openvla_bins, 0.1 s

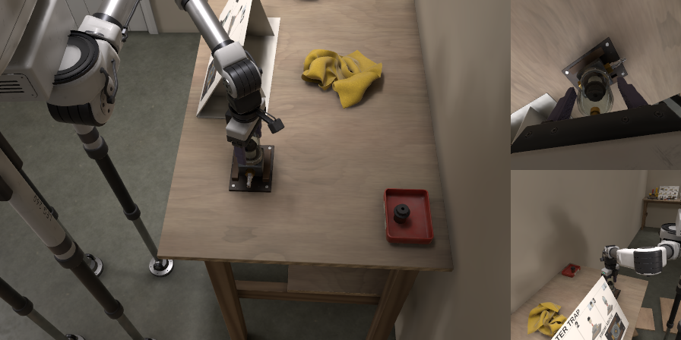R -14 -57 1240, 6 57 82, -41 76 -50, 76. Base. Camera 1880, -7 -57 -82

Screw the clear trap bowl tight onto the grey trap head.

127 120 117 128 128 128 194 128 128 128
